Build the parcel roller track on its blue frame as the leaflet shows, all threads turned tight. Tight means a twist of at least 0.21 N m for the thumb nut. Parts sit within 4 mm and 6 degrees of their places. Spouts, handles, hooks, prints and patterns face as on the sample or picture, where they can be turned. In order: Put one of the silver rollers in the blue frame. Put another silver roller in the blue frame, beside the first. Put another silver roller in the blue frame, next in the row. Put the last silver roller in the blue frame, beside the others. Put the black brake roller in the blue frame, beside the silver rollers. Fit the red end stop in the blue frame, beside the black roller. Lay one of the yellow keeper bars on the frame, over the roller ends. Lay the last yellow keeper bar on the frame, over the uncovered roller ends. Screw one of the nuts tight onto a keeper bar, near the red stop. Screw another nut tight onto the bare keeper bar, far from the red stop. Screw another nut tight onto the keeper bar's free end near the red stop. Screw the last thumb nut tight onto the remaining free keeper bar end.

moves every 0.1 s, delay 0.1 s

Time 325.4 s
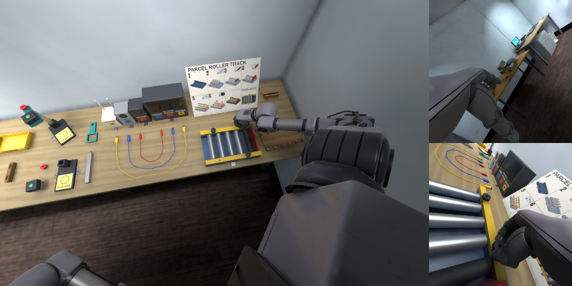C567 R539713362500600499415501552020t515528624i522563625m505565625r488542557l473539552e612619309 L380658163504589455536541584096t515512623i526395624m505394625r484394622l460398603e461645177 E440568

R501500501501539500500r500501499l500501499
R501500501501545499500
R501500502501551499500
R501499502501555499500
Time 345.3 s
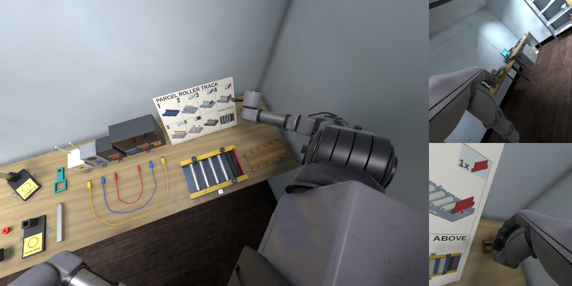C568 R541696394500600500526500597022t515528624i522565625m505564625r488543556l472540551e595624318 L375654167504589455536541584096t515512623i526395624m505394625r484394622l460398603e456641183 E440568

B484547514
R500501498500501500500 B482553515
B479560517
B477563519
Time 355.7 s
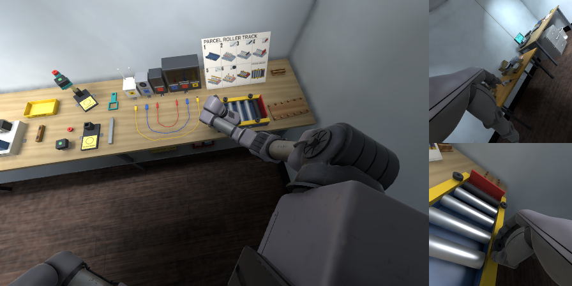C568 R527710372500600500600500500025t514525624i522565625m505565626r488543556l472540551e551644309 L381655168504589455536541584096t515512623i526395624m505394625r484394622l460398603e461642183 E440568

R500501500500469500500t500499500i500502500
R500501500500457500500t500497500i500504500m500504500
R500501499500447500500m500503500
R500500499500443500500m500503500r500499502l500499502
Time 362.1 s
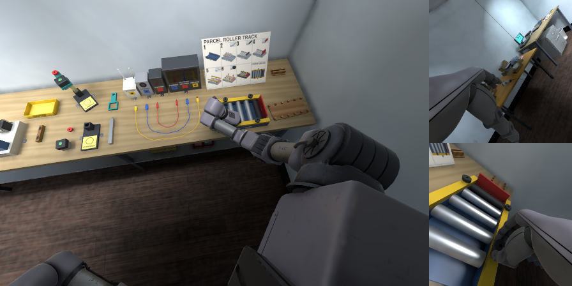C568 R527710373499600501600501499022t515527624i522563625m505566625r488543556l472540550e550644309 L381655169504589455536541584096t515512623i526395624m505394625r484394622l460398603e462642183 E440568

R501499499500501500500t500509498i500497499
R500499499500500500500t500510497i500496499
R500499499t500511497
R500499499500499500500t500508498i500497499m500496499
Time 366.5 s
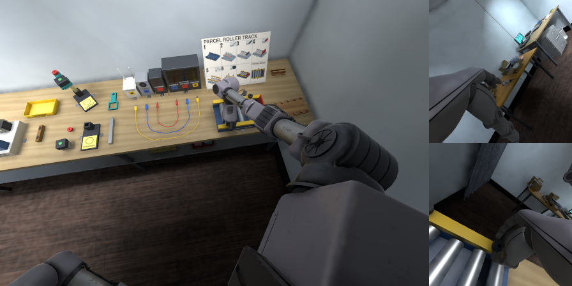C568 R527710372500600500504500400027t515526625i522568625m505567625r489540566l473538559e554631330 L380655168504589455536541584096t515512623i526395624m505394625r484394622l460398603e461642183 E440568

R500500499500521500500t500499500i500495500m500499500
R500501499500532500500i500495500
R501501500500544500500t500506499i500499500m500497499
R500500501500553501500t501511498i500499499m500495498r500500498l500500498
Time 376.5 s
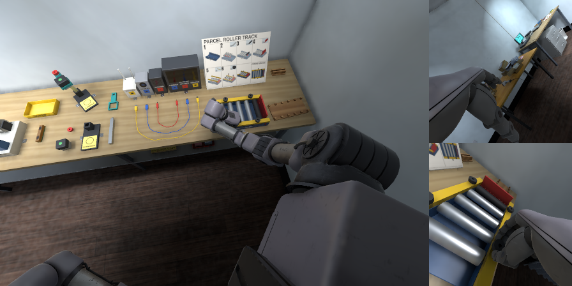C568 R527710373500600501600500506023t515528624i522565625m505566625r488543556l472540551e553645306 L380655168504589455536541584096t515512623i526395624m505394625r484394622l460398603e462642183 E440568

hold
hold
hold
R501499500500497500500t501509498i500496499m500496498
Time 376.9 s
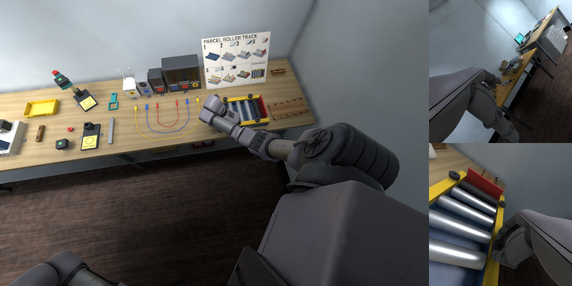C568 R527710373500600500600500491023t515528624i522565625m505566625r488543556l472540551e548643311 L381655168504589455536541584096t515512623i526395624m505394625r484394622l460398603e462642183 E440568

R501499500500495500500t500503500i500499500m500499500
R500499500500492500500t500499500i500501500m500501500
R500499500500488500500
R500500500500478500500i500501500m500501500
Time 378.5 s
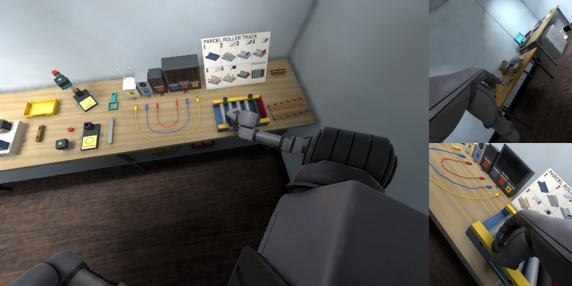C568 R527710372502600500445501583033t515522624i523571625m505570625r489541565l473537559e598636301 L381655168504589455536541584096t515512623i526395624m505394625r484394622l460398603e461642183 E440568

R500498501499456502500
R500499500499459501500
R500499500499460501500
R500499500499460501500
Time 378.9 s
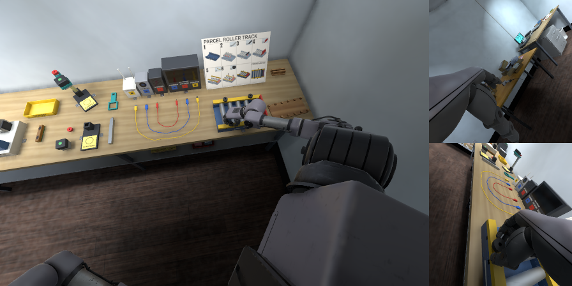C568 R527710371501600500406501534033t515522624i523571625m505570625r489540566l473537559e603626314 L381655168504589455536541584096t515512623i526395624m505394625r484394622l460398603e461642183 E440568

R500499501499460500500
R500499501499454500500
R499498500499448501500
R499497500498444501500
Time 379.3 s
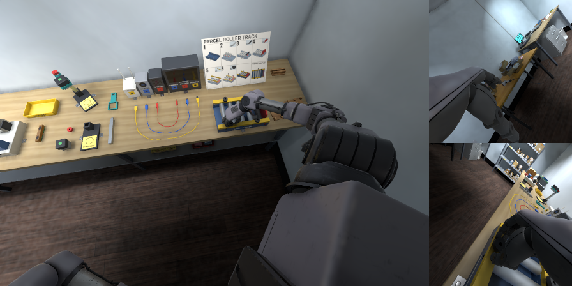C568 R528711372501600501404502472033t515522624i523571625m505570625r489540566l473537559e596622325 L381655168504589455536541584096t515512623i526395624m505394625r484394622l460398603e461642183 E440568

R499498500498443500500
R499499500499442500500
R499499499499442500500
R499499499499446499500
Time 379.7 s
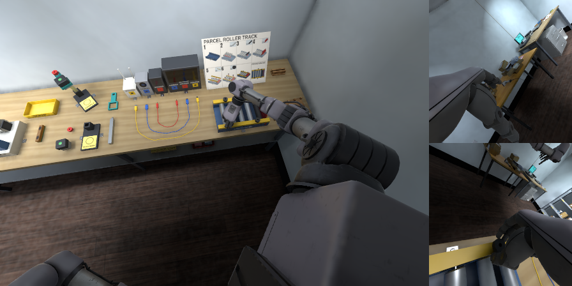C568 R528710372499600501454501411033t515522624i523571625m505570625r489540566l473537559e574628330 L381655168504589455536541584096t515512623i526395624m505394625r484394622l460398603e462642183 E440568

R499499500499454498500
R499499500499471498500
hold
hold
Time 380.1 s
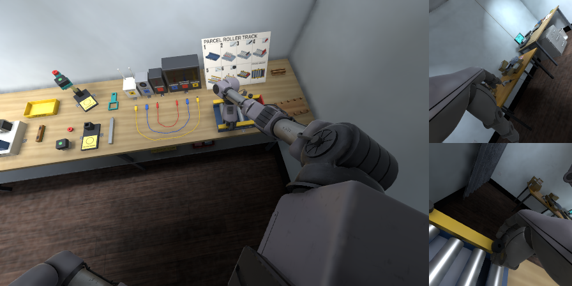C568 R527710372500600500507500400033t515522624i523571625m505570625r489540566l473537559e554631330 L380655168504589455536541584096t515512623i526395624m505394625r484394622l460398603e462642183 E440568

hold
R500500500500502500500t500502500m500499500
R500500500500505500500t500505500i500497500m500495500
R500500500500509500500t500505500i500496500
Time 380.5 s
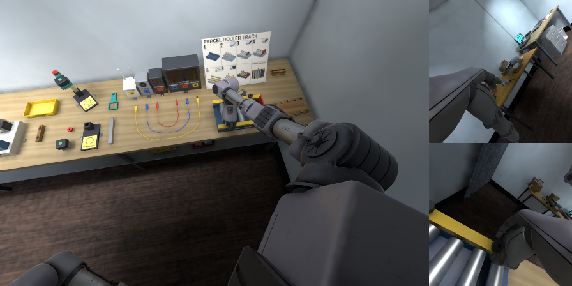C568 R528710372500600500506500400031t515524624i523570625m505569625r489540566l473537559e553631330 L381655168504589455536541584096t515512623i526395624m505394625r484394622l460398603e462642183 E440568

R500500500500513500500t500505500m500495500
R500500499500521500500t500499500i500496500m500498500
R500501499500531500500t500499500m500500499
R501501499500544500500i500496501m500501500
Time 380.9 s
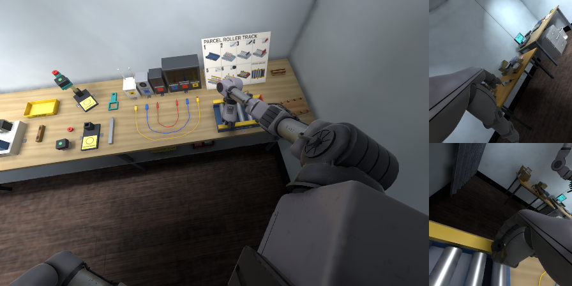C568 R527710372501600500481500402025t514525625i522566625m505565625r489540566l473537559e558630331 L380655168504589455536541584096t515512623i526395624m505394625r484394622l460398603e462642183 E440568

R501500500501553501500t501508498i500499499m500497499
R501499499501558501500t502519495i500495498m500491497r500500497l500501498
R499499499500558501500t503527491i499489496m500486495l500500497
R499500500500556501500t503526491i499488496m500484494r500500497
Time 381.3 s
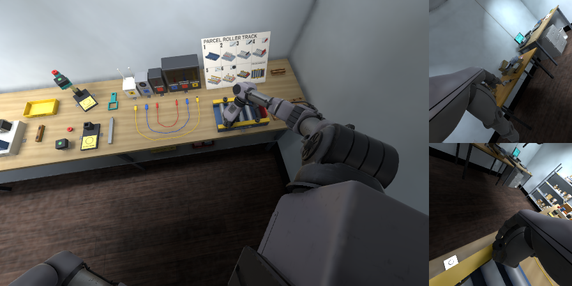C568 R527710371502600501419502441021t515529624i522564625m505566625r489540564l473538558e581627329 L381655168504589455536541584096t515512623i526395624m505394625r484394622l460398603e461642183 E440568

R499500501501553501500i499488496r500500497l500500498
R499500501501549501500l500500498
R499500501501544501500r500500497l500500498
R499500501501541501500r500501497l500500498
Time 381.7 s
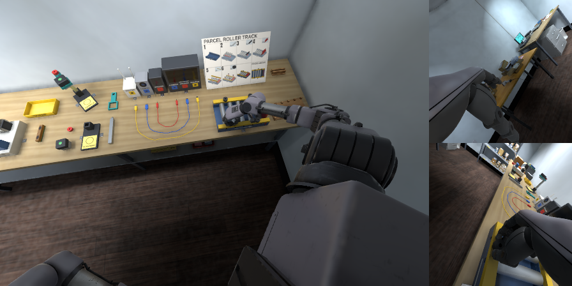C568 R527710371502600499401502510020t515530624i522564625m505565625r489540561l473538555e600621323 L381655168504589455536541584096t515512623i526395624m505394625r484394622l460398603e461642183 E440568

R499499502501540501500
R499499502501540501500t502526490r500501497l500501498
R500499502502541500500t501520493i499491497m500487495l500501498
R500499502502546500500t500518494i499493498m500489495r500501498
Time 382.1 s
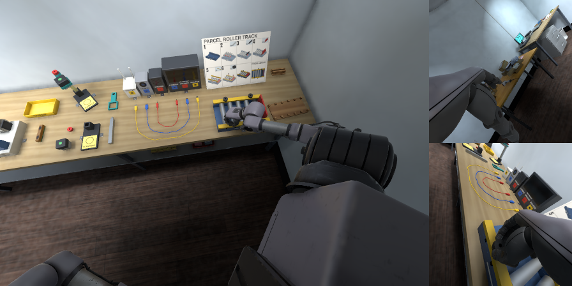C568 R527710371500600499422501562020t516530624i522564625m505565625r488542557l473538553e603628311 L381655168504589455536541584096t515512623i526395624m505394625r484394622l460398603e462642183 E440568

R500500502501552500500r500501499l500501499
R500499503501556500500t501521493i499491497m500487494l500501499
R501499503501558499500t501523492i499490497m500486494l500501499
R501499502501557499500t502526490i499489496m500485493l500501499
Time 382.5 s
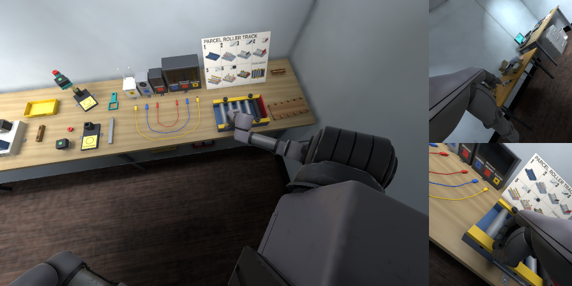C568 R526710372500600499485501599020t515529624i522564625m505565625r488543556l472539551e594639298 L380655168504589455536541584096t515512623i526395624m505394625r484394622l460398603e462642183 E440568

R502499502501557499500
R502499502501559499500
R502499501500557499500
R502499501500558499500t501523492i499491498m500486495
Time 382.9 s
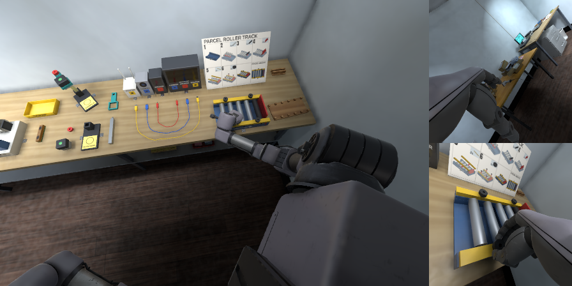C568 R526710372499600500563500578020t515529624i522563624m505565625r488543556l472540551e572647296 L380655168504589455536541584096t515512623i526395624m505394625r484394622l460398603e462642183 E440568

R503499500500558499500t502526491i499489497m500484494
R503498500500553499500
R503499499499547499500t502526490m500484493
R502499499499531499500
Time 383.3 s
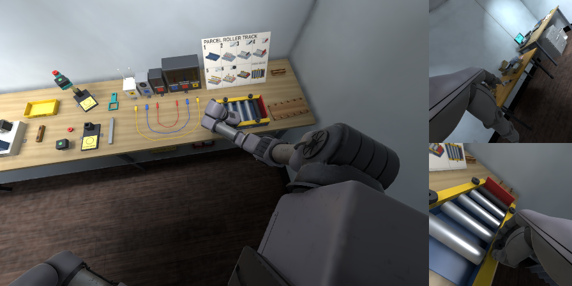C568 R527710373500600501599500511020t515529624i522563625m505565626r488543556l472540551e553645306 L380655168504589455536541584096t515512623i526395624m505394625r484394622l460398603e462642183 E440568

R501498499499513499500
hold
R501499499500500500500
hold
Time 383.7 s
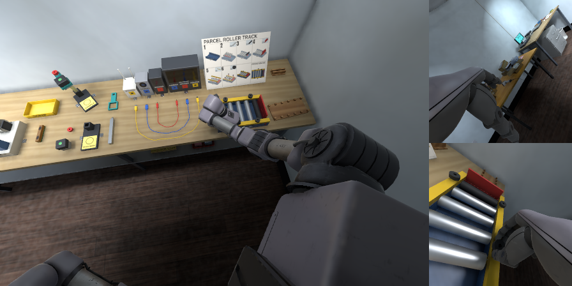C568 R527710373500600500600500490020t515529624i522563625m505565626r488543556l472540551e548643311 L381655169504589455536541584096t515512623i526395624m505394625r484394622l460398603e462642183 E440568

R500500499500500500500
hold
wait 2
Rt502525491i499491497m500485493
R501499499500496500500t501512497i500495499m500493497
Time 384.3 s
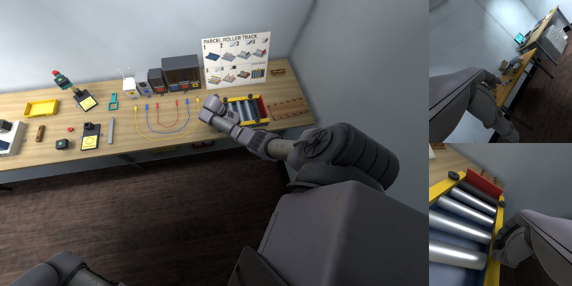C568 R527710373501600500599499490020t515529624i522563625m505565626r488543556l472540551e548643311 L381655168504589455536541584096t515512623i526395624m505394625r484394622l460398603e461642183 E440568

R501499499500493500500t500499500i500500501m500499500
R501499499500491500500i500501500m500501500
R501499499500487501500
R500500499500477501500t499501499i500501499m500501499
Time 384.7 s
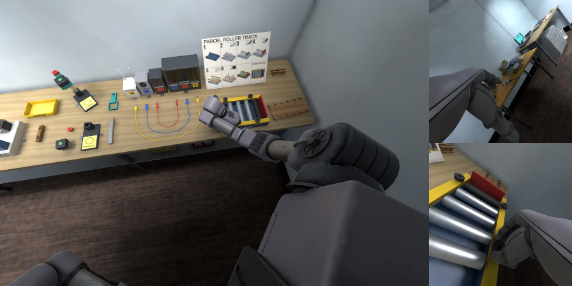C568 R527710373501600500600499499024t515526624i522564625m505566626r488543556l472540551e549643310 L381655168504589455536541584096t515512623i526395624m505394625r484394622l460398603e461642183 E440568

R500501500500467500500t499500500i500502500m500502500
R499501499500456500500t499496500i500505500m500505500r500500501l500500501
R500501499500447500500r500499505l500499504
R500500499500441500500i500503500r500497506l500499504
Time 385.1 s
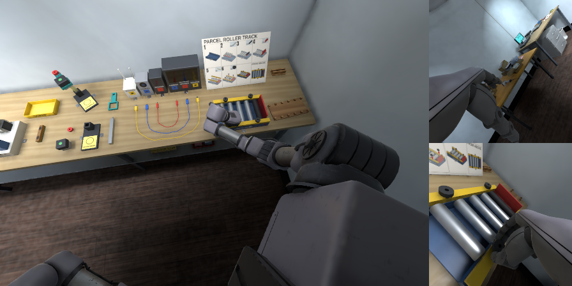C568 R527710373500600500588500548030t515524624i522568625m505569625r488543556l472540551e557647303 L380655168504589455536541584096t515512623i526395624m505394625r484394622l460398603e462642183 E440568

R500499500500440501500t501500500i500502500r500498507l500499505
R499499500500440501500t500501500r500499505l500499504
R499500499501441501500t500501500l500499504
R499499499501440501500r500500502
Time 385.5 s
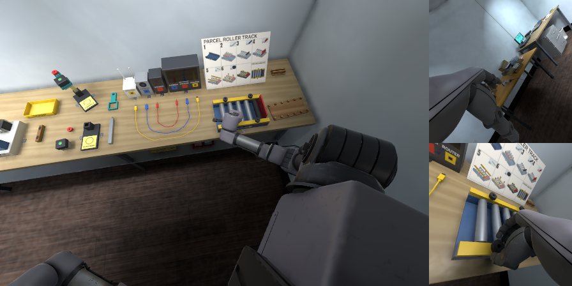C568 R527710372501600499523501597033t515523624i523570625m505571625r489540565l473538557e578646295 L381655168504589455536541584096t515512623i526395624m505394625r484394622l460398603e461642183 E440568

R500499498500442501500
R500498499500444501500
R499498499500445502500
R499498499500450502500
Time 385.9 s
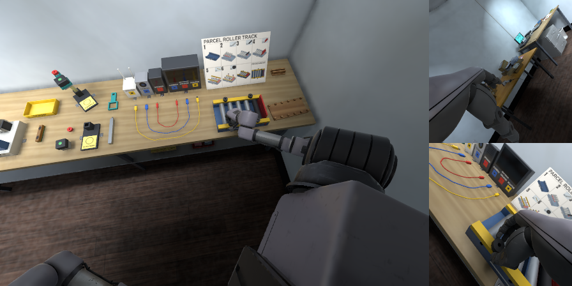C568 R527710372502600500445501584033t515523624i523571625m505571625r489540566l473538559e597636301 L381655168504589455536541584096t515512623i526395624m505394625r484394622l460398603e461642183 E440568

R500498500500455501500
R500499500499458501500
R500499500499459501500
R499498500500459501500
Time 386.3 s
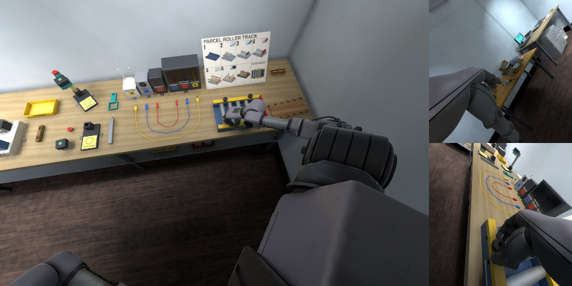C568 R527711372501600500407501535033t515523624i523571625m505571625r489540566l473538559e603626314 L381655168504589455536541584096t515512623i526395624m505394625r484394622l460398603e461642183 E440568

R500498499500457501500
R499498499499453501500
R499498500499447501500
R498498500499444501500
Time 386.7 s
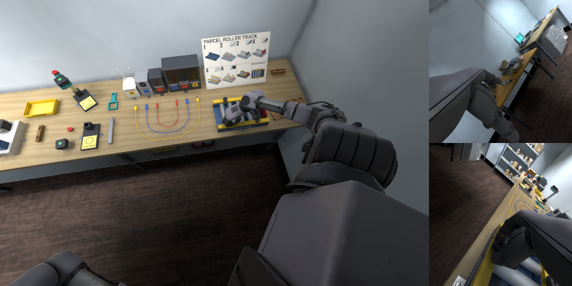C568 R527710372501600500404501473033t515523624i523571625m505571625r489540566l473538559e596622326 L381655168504589455536541584096t515512623i526395624m505394625r484394622l460398603e461642183 E440568

R499499499499441501500
R500499500500441500500
R500499500500442499500
R499499500500446499500
